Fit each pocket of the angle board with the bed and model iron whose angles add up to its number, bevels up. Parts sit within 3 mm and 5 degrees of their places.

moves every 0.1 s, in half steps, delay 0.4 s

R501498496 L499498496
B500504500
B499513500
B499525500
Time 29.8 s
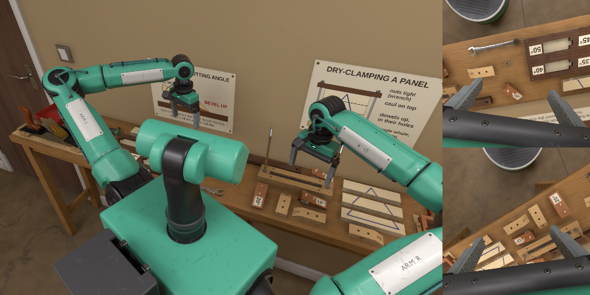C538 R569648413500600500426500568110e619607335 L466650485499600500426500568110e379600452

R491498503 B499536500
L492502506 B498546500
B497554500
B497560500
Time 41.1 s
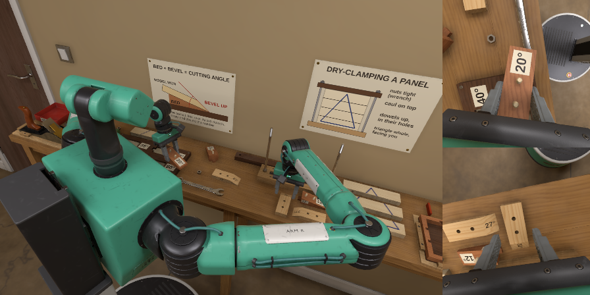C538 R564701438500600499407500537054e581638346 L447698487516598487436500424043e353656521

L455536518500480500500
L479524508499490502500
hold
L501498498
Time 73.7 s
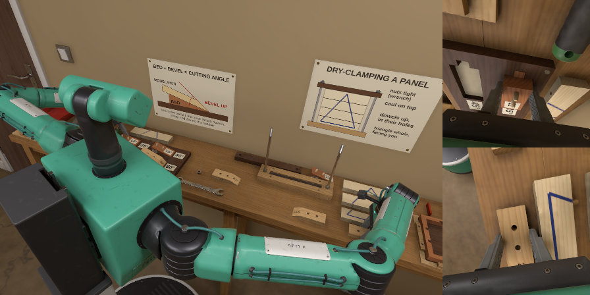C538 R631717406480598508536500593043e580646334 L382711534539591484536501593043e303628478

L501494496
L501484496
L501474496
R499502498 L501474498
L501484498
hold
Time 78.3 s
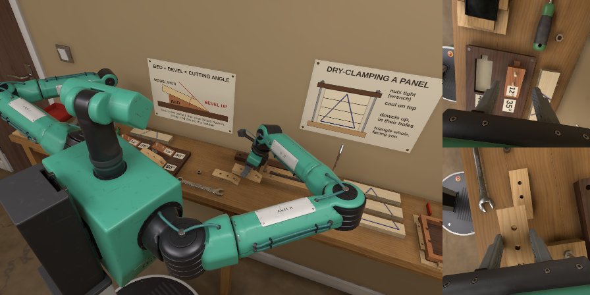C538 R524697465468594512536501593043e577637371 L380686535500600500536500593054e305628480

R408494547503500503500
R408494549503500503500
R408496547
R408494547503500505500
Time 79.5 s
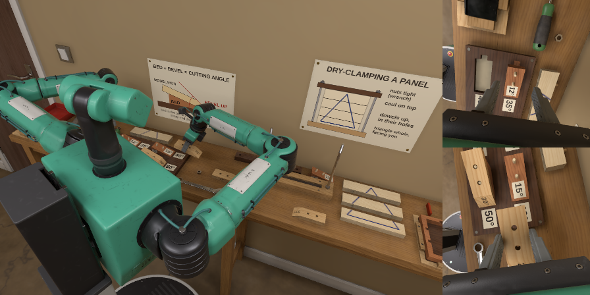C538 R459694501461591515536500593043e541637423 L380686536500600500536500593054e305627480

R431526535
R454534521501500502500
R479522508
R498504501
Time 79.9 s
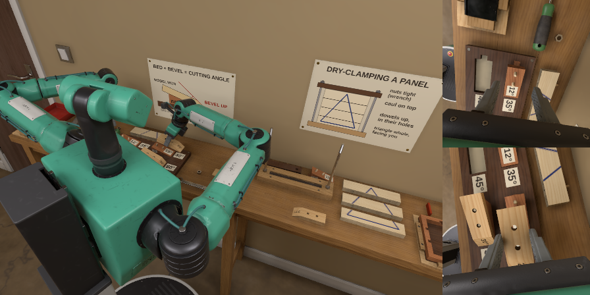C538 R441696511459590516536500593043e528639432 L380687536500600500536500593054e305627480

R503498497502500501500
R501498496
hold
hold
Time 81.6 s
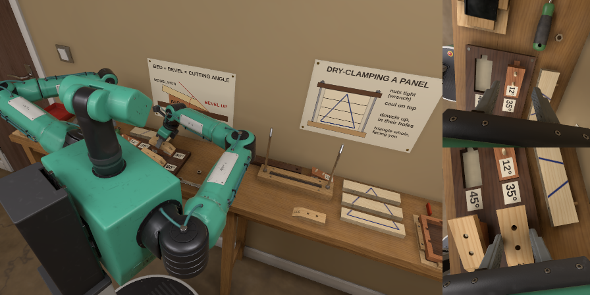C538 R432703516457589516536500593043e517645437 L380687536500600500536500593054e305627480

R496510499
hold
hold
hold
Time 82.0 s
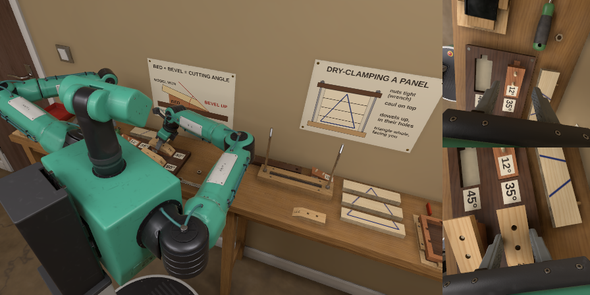C538 R432706516457589516536500593043e516646437 L380687536500600500536500593054e305627480

R499500496500500500511
hold
hold
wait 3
R501498498
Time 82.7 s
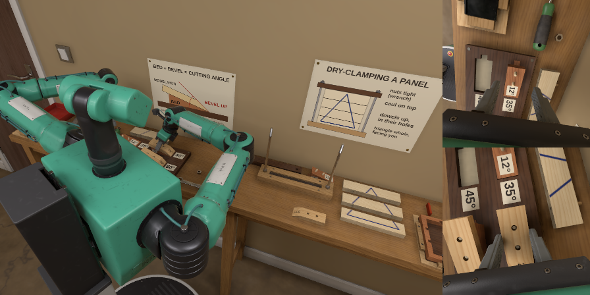C538 R431707516458589517536499593043e516647437 L380687536500600500536500593054e305627480

hold
hold
hold
R504482495
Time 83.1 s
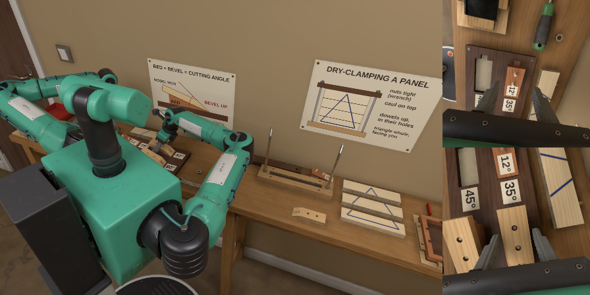C538 R431707516458589517536500593054e516647438 L380687536500600500536500593054e305627480

R511454493501500498500
R522428488498500493500
R535412481497500489500 L499496496
R548410473496500486500 L509498492
R562418467496500484500 L524500484
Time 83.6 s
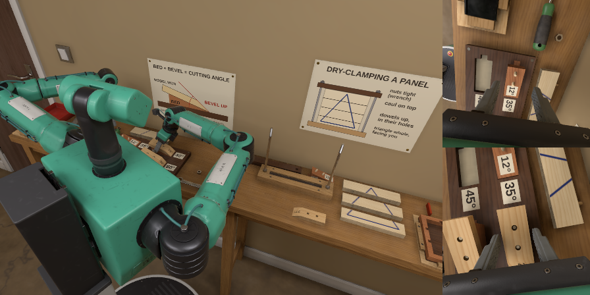C538 R432705516458589517536500593054e517644437 L380687536500600500536500593054e305627480

R572426462496498484500 L542502477
R582436458495498482500 L559504472
R587446455495498482500 L567506466500502500500
R588452452495498484500 L567506464
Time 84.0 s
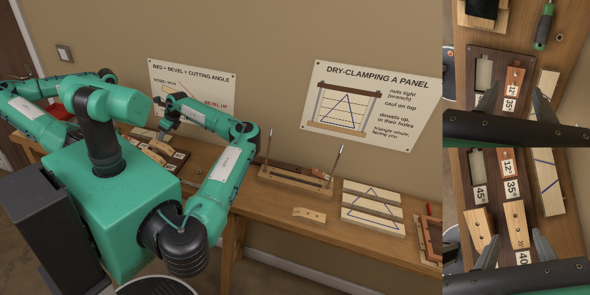C538 R441686512466593515536498593054e523630433 L381687535500600500536500593054e305628481

R590456450496500484500 L569506465
R593460449497500482500e546458453 L569506465
R595464450495498482500e542460450 L569506465
R595466450495498484500e542470450 L569506465
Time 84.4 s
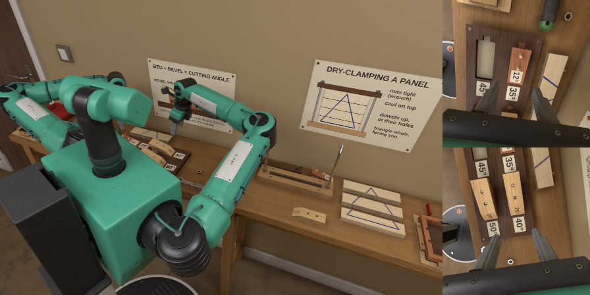C538 R457674504477596513535496593054e531621427 L393688530500600500537500593054e309633488

R595466450495498484500e541472448 L569506465
R597466450497498482500 L569506467
R595466448496498486500 L569506465500502500500e575550548
R593466449496500493500 L569506465e576544544
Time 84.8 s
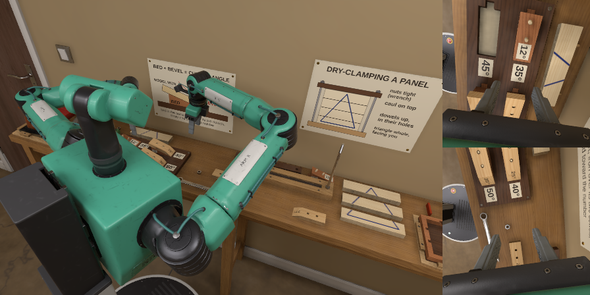C538 R477665494489599510534494594054e542611416 L408690522500600501537499593054e318643500

R592464451499500496500 L569506465
R590464450 L569506465
R590466450 L569506465
R592468451 L569506465e583520530
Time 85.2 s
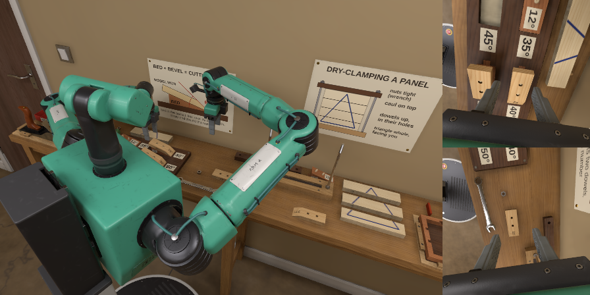C538 R498658483500600507532493594054e552605403 L424692515500600501537499593054e333655511

R593472455 L567508464498502499500e575496527
R594478458 L569506465e576490525
R598488465 L569506465e579490522
R602500473 L569506465e580490518
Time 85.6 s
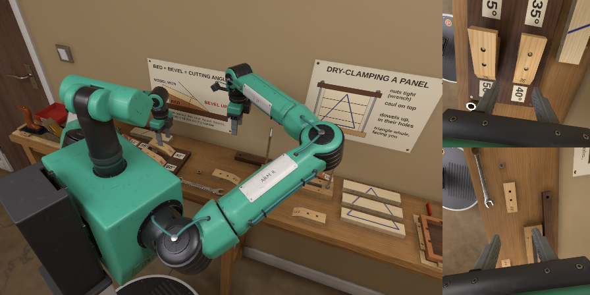C538 R519650472502600507532492594054e562604387 L440693508500600501537499593054e351664519

R604516482 L569506467e582498513
R601530491 L569506465e586504507
R594542501 L569506465e582490506
R589550510 L567508466e579486503
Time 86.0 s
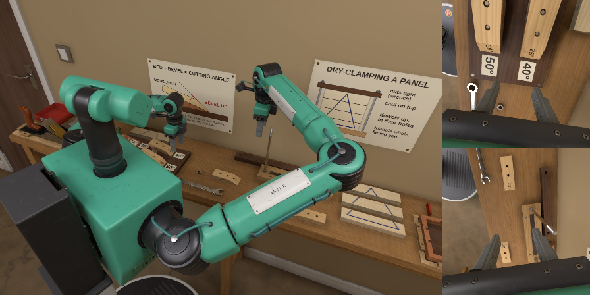C538 R540646464502600507532493594054e569606373 L455695501500600500538500592054e369663525

R582560519 L567506466
R574566525 L567506466
R570570530 L569506467500502500500
R565574533 L569506467
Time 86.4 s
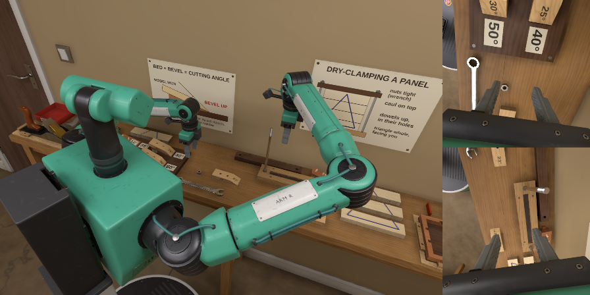C538 R566654462502600507532493595054e574614367 L473698493500600500538500592054e391660527

R563576534e494536540 L567506466
R561576533 L564506467
R559576533 L557506471
R557580534 L547504477
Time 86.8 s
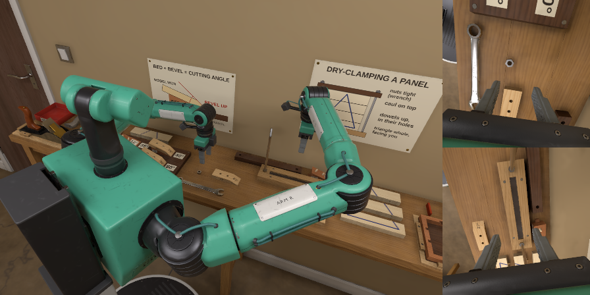C538 R581667467502600506532493595054e575621371 L487699486499600500539500592054e405662525

R546576529 L529502486
R532568520
R517546512 L499498498
R505518506
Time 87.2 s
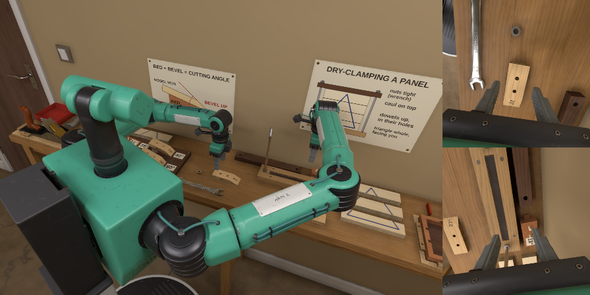C538 R598687475502600506532494595054e572632383 L503701479499600500539500592054e423663520

hold
hold
hold
L498498499
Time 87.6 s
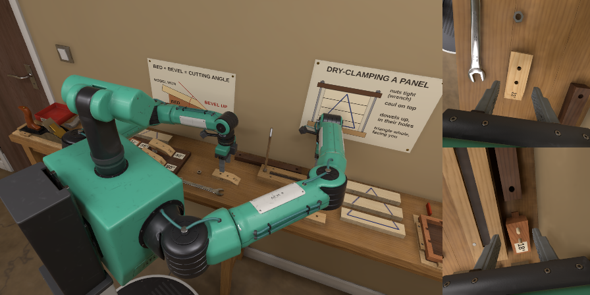C538 R604700479502600506532493595054e571638388 L506702478499600501539500592054e425663520

hold
R495496503 L496498501
L495498503
hold
R496498499
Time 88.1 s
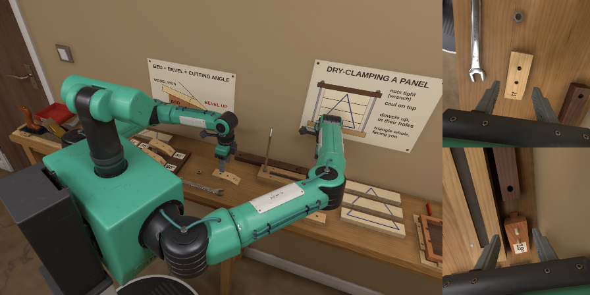C538 R605700479502600507532493595054e571638388 L506702478500600500539500592054e425663520

hold
L499502498
L498520499
L498542501498500499500
L498556501
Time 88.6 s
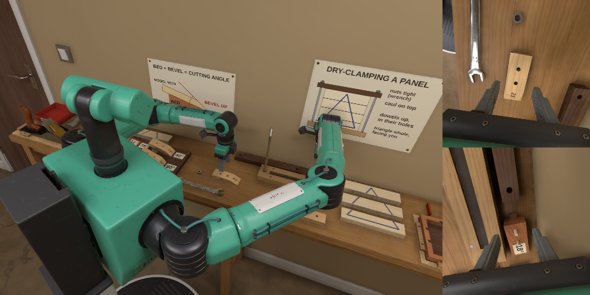C538 R604700480503600507532493595054e570638388 L506701478500600500539500592054e424663520

L498560501e490526497
L498548499501500498500
L498528499
L498512499
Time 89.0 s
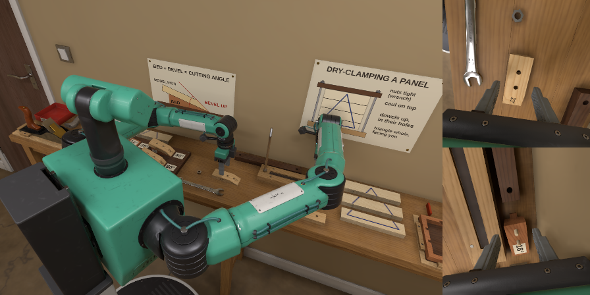C538 R604700480502600507532493595054e570638388 L505708479500600500539500592054e423666519

hold
hold
L498498499500500500460
L498498499500500500460
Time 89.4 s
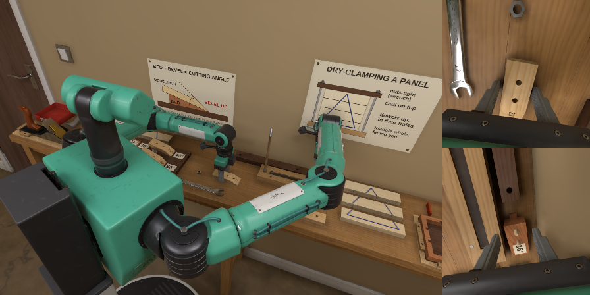C538 R604700480503600507532493595054e570638388 L505718479500600500539500592054e422671519

L498498499500500500460
L499498498500500500490
L499498498500500500490
L498498499500500500490
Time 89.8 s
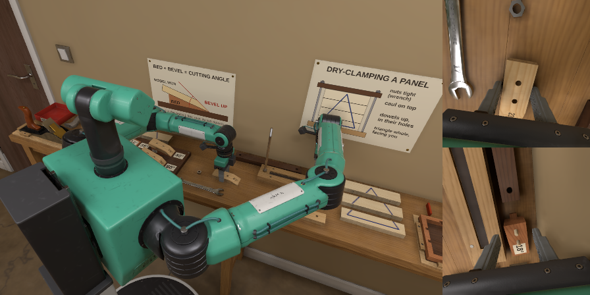C538 R604700480502600507532493595054e570638388 L506718479500600500539500592043e422671519

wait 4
L498468499
L494440500
L469430512501500502500
L442436524
L418452536501500504500
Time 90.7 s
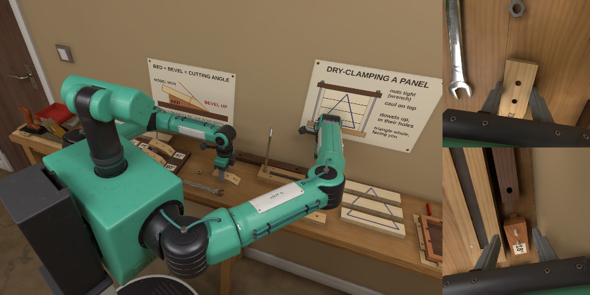C538 R604700480502600507532493595054e570638388 L506718479500600500539500592043e422671519

L406468540503500505500e417470527
L401478543503500505500e409454524
L403484544502498507500e404460519
L403486544e401476509
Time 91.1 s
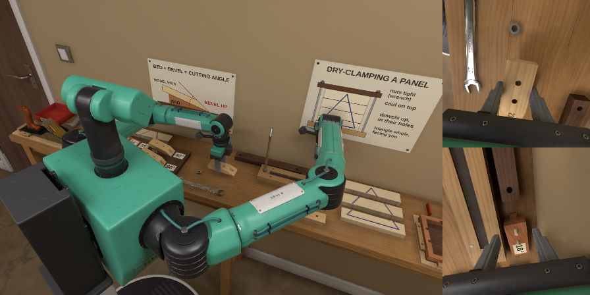C538 R604700480502600507532493595054e570638388 L499704482500600500539500592043e417664522

L401490543503500505500e399486503
L401490543502500507500e401488497
L401490543502500507500e396488491
L403490544503500505500e398488484
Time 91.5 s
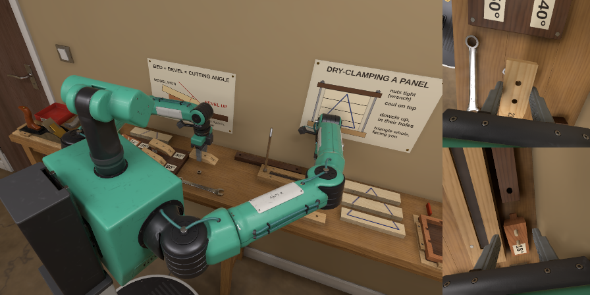C538 R604700480502600507532493595054e570638388 L476698492496600502538500592043e390655528

L403490544503498505500e400482478
L403490544503498505500
L403488544503500505500
L403488544503500505500
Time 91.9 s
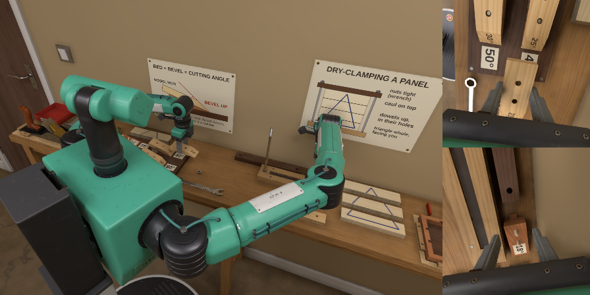C538 R604700480503600507532493595054e570638388 L456697501492600503538500592043e372653527

L404490542503498505500
L404490542503498505500
L403492544502500507500
L406498542502500507500
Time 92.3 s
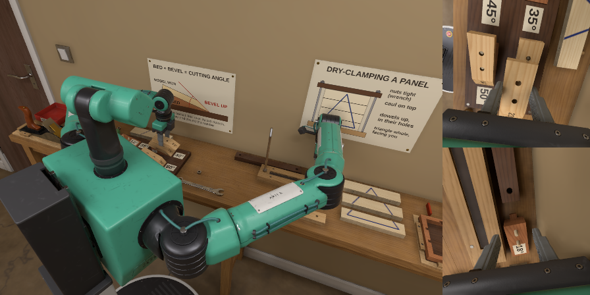C538 R604700480503600507532493595054e570639389 L434694511489599505538500593043e348649520

L406504542503500505500
L406512542505498506500
L413524538
L435538528503500503500
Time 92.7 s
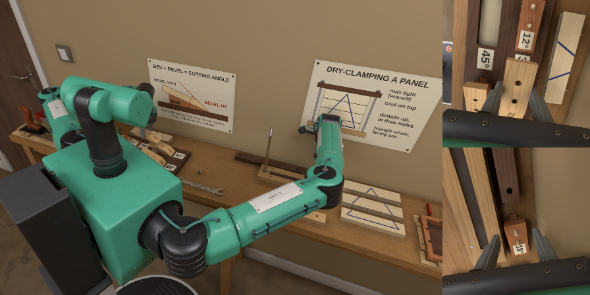C538 R604700480503600507532493595054e570639389 L410693522485599506537500593043e324645505

L462544516
L484528505501500502500
hold
L501498496
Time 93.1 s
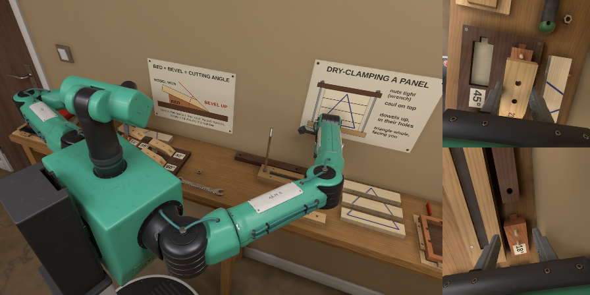C538 R604700480503600507532493595054e570639389 L392696531482598507536500593043e314642495

R499498496
hold
hold
L501498496
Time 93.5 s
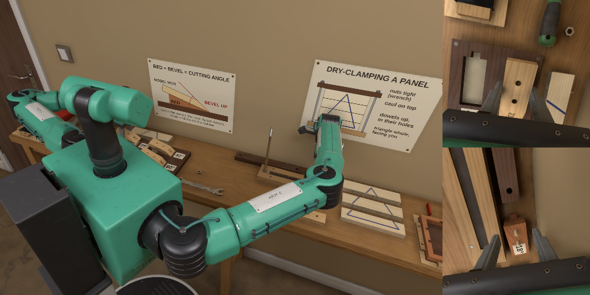C538 R604700480503600506532493595054e570639389 L386703533481598508536500593043e311641492

L504498495
hold
hold
hold
R501522498501500502500 L496500499498500499500
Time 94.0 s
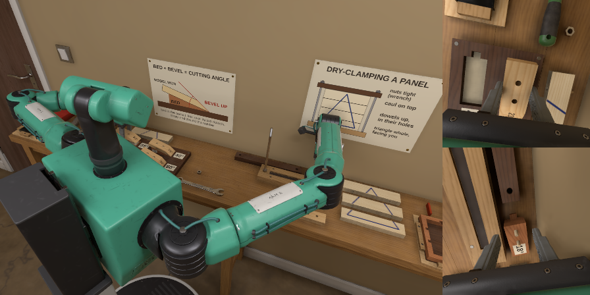C538 R604700480503600506532493595054e570639389 L386703533481598508536500593043e311641492

R501546498 L493504502
R501546498 L496508501
R501530498500500500497 L498508499
R499514496498500499500 L497506497
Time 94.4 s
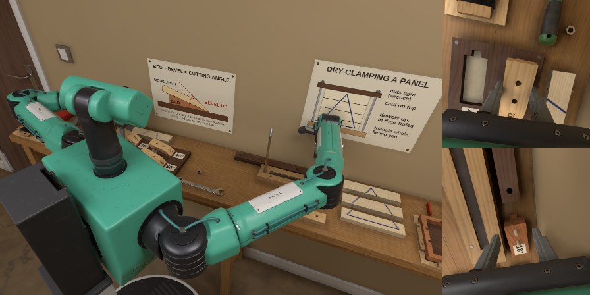C538 R604700480502600507532493595054e570639389 L387703533481598508536500593043e312641492

R498504493496500501500 L497506497
R499500491495500503500 L496512499
R499502491493500502496 L496516501
R499502491493500502500 L498510499
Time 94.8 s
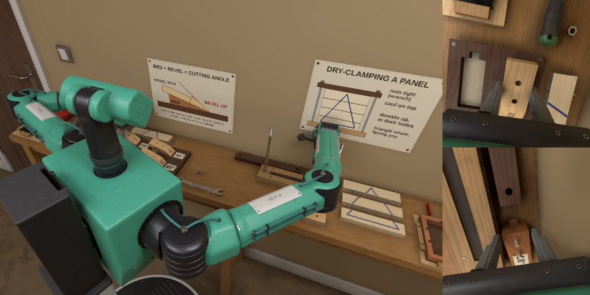C538 R604709480501600506532494595051e570644390 L386705533481598507536501593043e311641492

R498500493
R497498495498500501500
hold
hold
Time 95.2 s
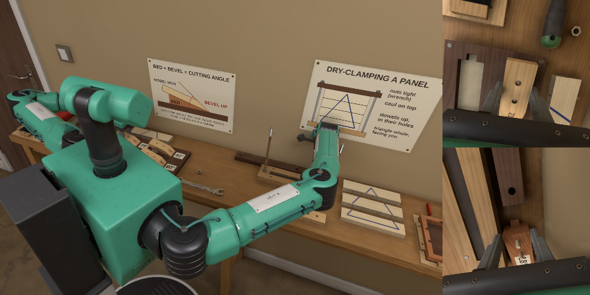C538 R604710479500600502532498595047e569644392 L385708534481598507536501593043e311641492

R501500496500500500460
R501498496500500500460 L499500498500500500500
R499498498500500500460
R499498498501500498490
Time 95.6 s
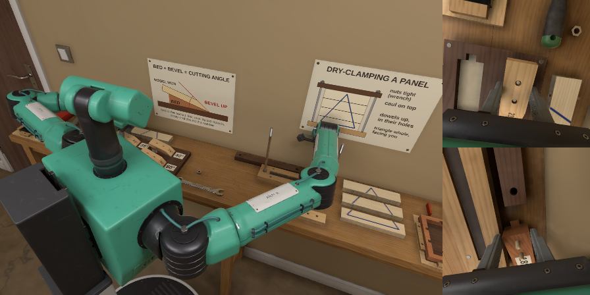C538 R603710479499600500532500595047e568644393 L385708534481598507536501593043e311641492

R499498498501500498490
R501498496502500501490
hold
hold
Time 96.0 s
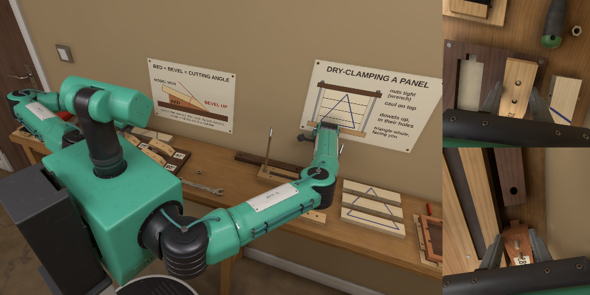C538 R604710478499600500532501595043e568644393 L385708534481598506536501593043e311641492

hold
hold
hold
hold
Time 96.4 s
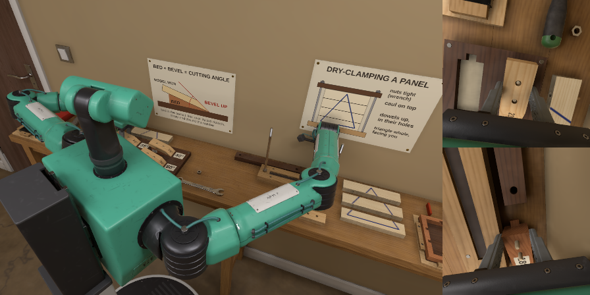C538 R604710478499600500532500595043e568644392 L385708534481598506536501593043e311641492

hold
hold
R499500496
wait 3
R501470498 L499500498500500500511
R497438497
R476416490
R453414482e513446472 L501492496
R434422476e514450467 L506472494501500498500
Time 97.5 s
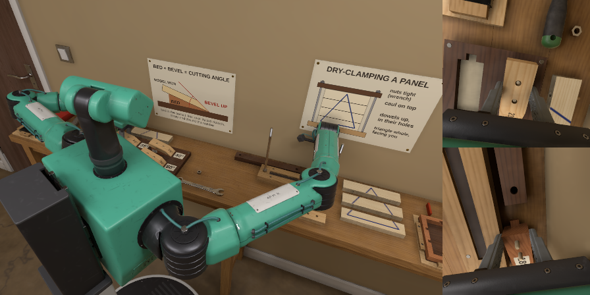C538 R604710478499600501532500595043e569644392 L385708534481598506536501593043e311641492

R418436475 L508450494499500496500
R410446473 L506430495496500486500
R406450471 L503416497492500477500
R404452471 L501422498492500477500
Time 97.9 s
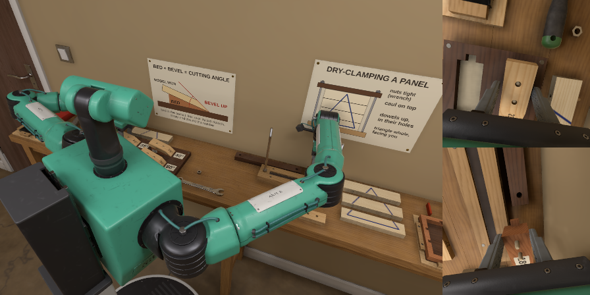C538 R598694477500600501532499595043e571635387 L385708534481598506536501593054e311641492

R402454472 L501440498493500481500
R404458473498500501500 L501468498
R404460473
R404458473e493466496
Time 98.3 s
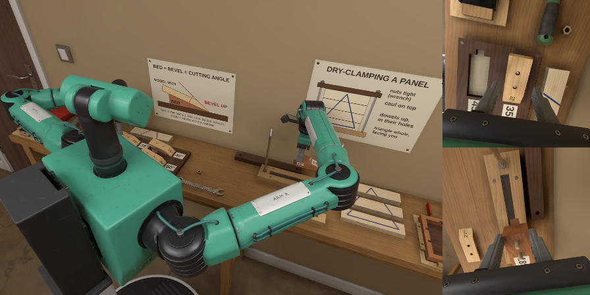C538 R579682472500600501532499595043e573627378 L386694533491600503536500593054e308639488

R404458471
R402456470500500500500
R402456470
R402458472
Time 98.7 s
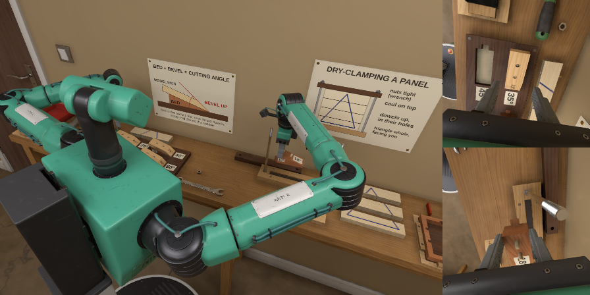C538 R558673466500600500532500595043e574621374 L386686533500600500536500593054e307639485

R401460476
R400464478
R397466481e473464534
R395472487e466462542
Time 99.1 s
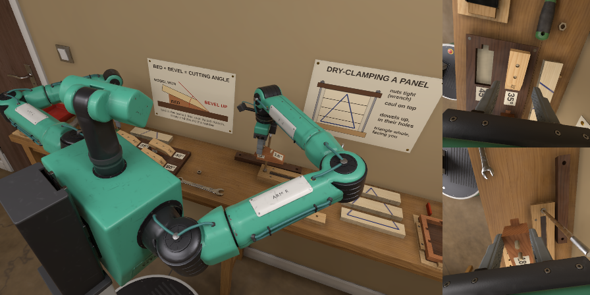C538 R534662460500600500532500595043e571612375 L386686533500600500536500593054e307639485

R394478493
R395488501
R396496510
R401510522
